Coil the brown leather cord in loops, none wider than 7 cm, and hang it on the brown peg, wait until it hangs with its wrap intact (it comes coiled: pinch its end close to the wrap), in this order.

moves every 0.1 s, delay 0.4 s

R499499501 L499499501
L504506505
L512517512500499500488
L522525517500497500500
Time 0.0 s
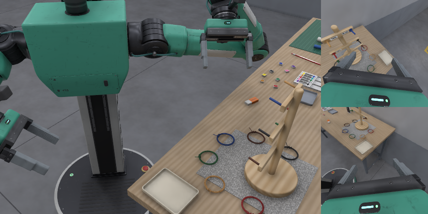C538 R438628373579562496512478403110e337660405 L545604430501566425400498497110e591632519

L529529519501496500489
L531531520502494500500
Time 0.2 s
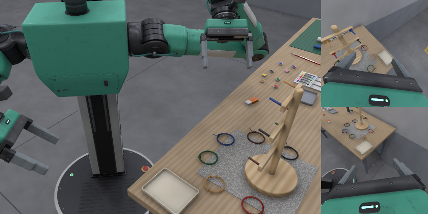C538 R438628373579562496512478403110e337660405 L545606430501566425400498497110e590634520

L532532521502491500488e475538526
L532532522502490500500e473534527
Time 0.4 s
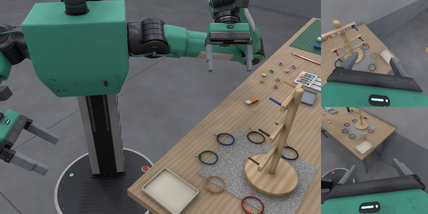C538 R438628373579562496512478403110e337660405 L549610433502566425400498496098e589638522

L532531524503490500488
L530531525503490500500
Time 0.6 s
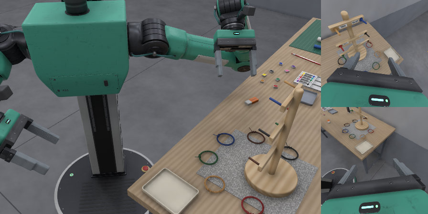C538 R438628373578562496512478403110e337660405 L558618438505567426400498491087e582654529

L528531526503490500489e469519533
L527533529503489500500e465514540
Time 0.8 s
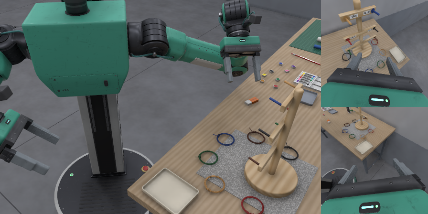C538 R438628373579562496512478403110e337660405 L565625442510568428401497483075e576662536

L524533531503489500488e463516533
L520534530502489500500e461520525
